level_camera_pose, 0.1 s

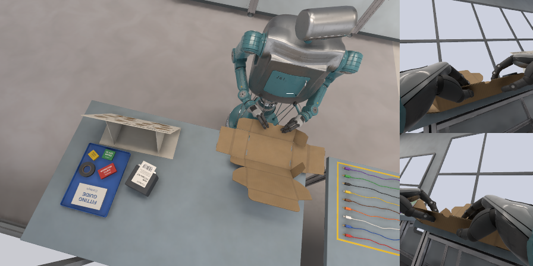R 412 1158 550, 56 44 -71, -14 -79 -60, 24, tips 15 27 124, 21 67 125, 4 66 125. L 509 1159 526, -81 44 -39, 14 79 60, 0, tips 16 -41 124, 21 -53 125, 5 -54 125. Base. Camera 2056, 3 92 40, 100 -3 0
R603790388556544429486421440024t500500500i500500500m500500500 L627790381419544461514579560000t500500500i500500500m500500500 B500500500

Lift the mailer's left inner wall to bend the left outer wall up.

R599786392i500501500 Lt504472486i499519491m500509495
